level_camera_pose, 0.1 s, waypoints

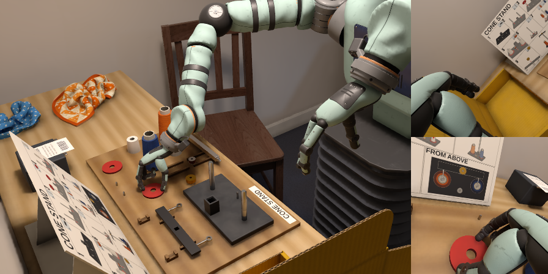R -185 721 891, -3 92 -38, -100 0 9, 26, tips 15 13 105, 14 65 105, 5 37 55. L 161 388 537, 0 100 0, 89 0 46, 81, tips 13 10 103, 18 -89 104, 3 -90 105. Base. Camera 747, -3 54 84, 100 6 0
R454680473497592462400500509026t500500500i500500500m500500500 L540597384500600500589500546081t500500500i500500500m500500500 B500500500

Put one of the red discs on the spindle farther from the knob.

R454676473497592462400500509011t499518496i501481496m500501499 L540597385500600500589500546081 B500501500
